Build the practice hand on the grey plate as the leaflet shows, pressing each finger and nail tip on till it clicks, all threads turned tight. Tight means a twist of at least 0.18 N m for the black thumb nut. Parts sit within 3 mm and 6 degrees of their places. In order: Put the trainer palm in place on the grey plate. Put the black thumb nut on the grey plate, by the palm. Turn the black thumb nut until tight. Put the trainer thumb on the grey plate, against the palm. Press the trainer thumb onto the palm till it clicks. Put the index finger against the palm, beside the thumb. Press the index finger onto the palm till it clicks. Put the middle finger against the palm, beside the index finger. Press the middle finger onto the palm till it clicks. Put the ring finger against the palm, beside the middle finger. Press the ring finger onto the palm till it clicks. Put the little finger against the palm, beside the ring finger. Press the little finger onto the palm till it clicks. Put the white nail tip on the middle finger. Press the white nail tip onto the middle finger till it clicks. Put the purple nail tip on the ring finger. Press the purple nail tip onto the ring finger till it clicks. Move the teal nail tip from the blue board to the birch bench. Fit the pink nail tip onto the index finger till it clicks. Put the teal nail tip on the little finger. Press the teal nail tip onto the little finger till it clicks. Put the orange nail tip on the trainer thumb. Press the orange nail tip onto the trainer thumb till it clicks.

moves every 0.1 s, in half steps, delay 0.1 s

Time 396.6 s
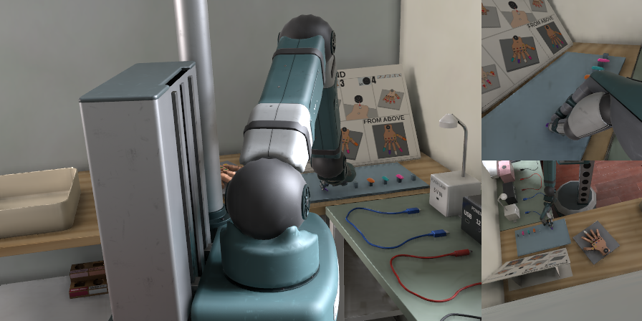C519 R545643606463565566590507543000t515538625i517550625m506544574e524537508

R498504500500500500500
hold
R498502498
hold
R498502498
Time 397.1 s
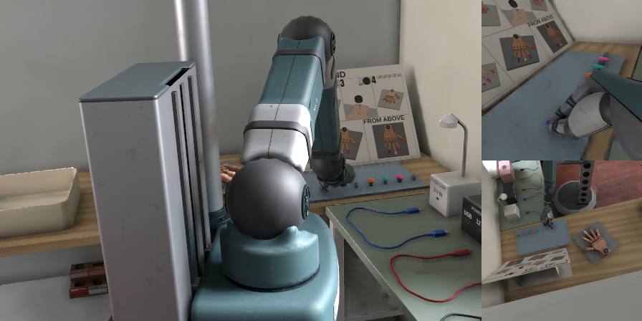C519 R545643606463565566590507543000t515538625i517550625m506544574e524537508

hold
hold
hold
hold
hold
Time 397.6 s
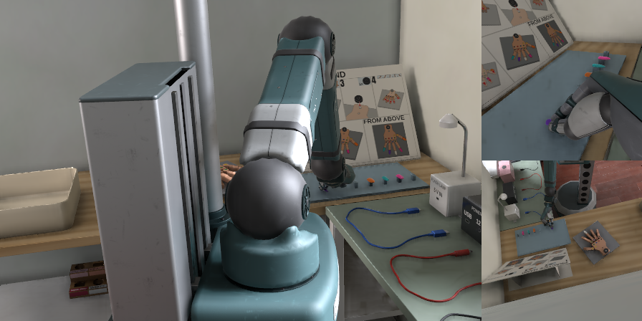C519 R545644606463565566590507543000t515538625i517550625m506544574e524537508

hold
Ri500503501
hold
Ri500501500
Rt500504499i500499499m500500499
Ri500498499m500500498
Rt500503499i500501500
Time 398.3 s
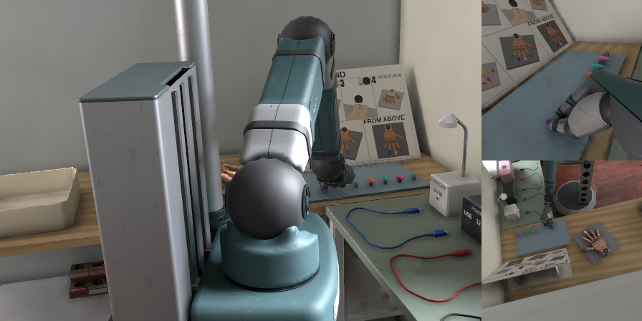C519 R545644606463565566590507543000t515539625i517551625m506544574e524537508

Rt500502499
Ri500502500m500500501
hold
Rt501503499
hold
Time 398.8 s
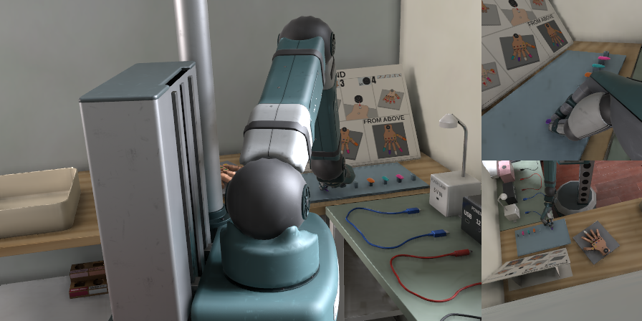C519 R545644606463565566590507543000t515539624i517550625m506544573e524537508

hold
hold
hold
Rm500500499
hold
hold
hold
Rt500503499
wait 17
R498502500
hold
R498502500
hold
Rt500505499i500499499
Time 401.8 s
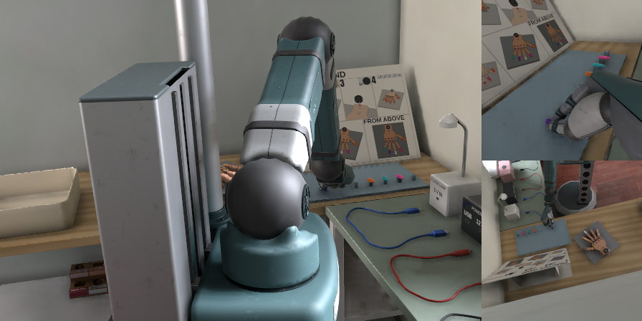C519 R545644606463565566590507543000t515539624i517550625m506544573e524538509

hold
Rt500506499m500500499
R500502498t501506499
Ri500499499
R498502498t501506499
